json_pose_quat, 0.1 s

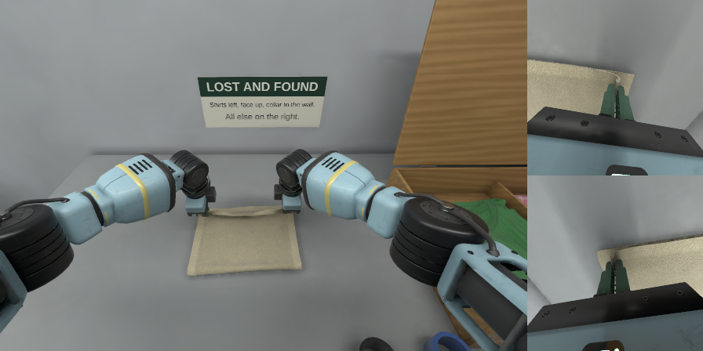R 662 -72 44, 26 2 -97, -97 -2 -26, 4. L 649 179 44, 22 1 -97, 97 1 22, 4. Base. Head 0 40. Camera 153 0 604, 77 0 -64, 0 -100 0
{"right": {"position": [0.662, -0.072, 0.044], "rotation": [0.096, -0.708, 0.694, -0.087], "gripper": 0.004}, "left": {"position": [0.649, 0.179, 0.044], "rotation": [0.078, 0.697, 0.708, 0.081], "gripper": 0.004}, "base": [0.000, 0.000, 0.000], "head": [0.001, 0.698]}

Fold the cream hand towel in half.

{"right": {"position": [0.670, -0.071, 0.033], "rotation": [0.102, -0.707, 0.693, -0.095], "gripper": 0.002}, "left": {"position": [0.656, 0.179, 0.033], "rotation": [0.084, 0.697, 0.706, 0.090], "gripper": 0.002}, "head": [0.001, 0.701]}
